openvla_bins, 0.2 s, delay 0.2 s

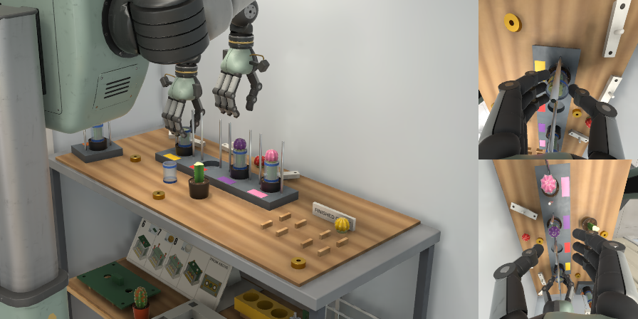R 1 -129 1774, -2 94 33, -73 21 -65, 47, tips 0 -33 145, 23 31 147, 0 32 147, -23 31 147. L -146 -83 1976, -4 95 32, 73 -19 66, 33, tips 0 25 145, 23 -21 146, 0 -26 147, -23 -21 146. Base. Camera 1578, 1 -93 -36

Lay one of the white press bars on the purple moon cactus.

128 128 128 128 128 128 95 128 128 128 128 128 128 128 128 128 128 128 128 128 116 123 128 128 128 99 128 132 127 128 123 128 128 124 127 128 123 128 128 128 128
